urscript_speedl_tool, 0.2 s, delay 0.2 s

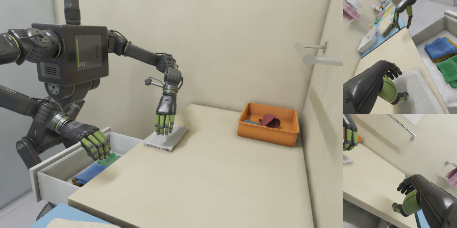R -206 401 695, 49 86 -14, 79 -50 -34, 36, tips 15 21 124, 21 72 126, 4 72 125, -12 72 121, -28 75 109. L -18 403 936, 1 100 4, 20 -4 98, 52, tips 15 -13 124, 21 -80 125, 4 -80 125, -13 -81 122, -28 -83 109. Base. Camera 1293, 2 34 94, 100 -5 0

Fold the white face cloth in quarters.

speedl(in_tool([0.000, 0.000, 0.000, 0.00, 0.00, 0.00]), a=5) # right
rq_move(159) # right
set_thumb([0.000, 0.000, 0.000]) # right
set_index([0.000, 0.000, 0.000]) # right
set_middle([0.000, 0.000, 0.000]) # right
set_ring([0.000, 0.000, 0.000]) # right
set_little([0.000, 0.000, 0.000]) # right
speedl(in_tool([0.003, -0.043, 0.013, -0.06, -0.01, 0.22]), a=5) # left
rq_move(116) # left
set_thumb([0.000, 0.000, 0.000]) # left
set_index([0.000, 0.000, 0.000]) # left
set_middle([0.000, 0.000, 0.000]) # left
set_ring([0.000, 0.000, 0.000]) # left
set_little([0.000, 0.000, 0.000]) # left
set_base([0.000, 0.000, 0.00])
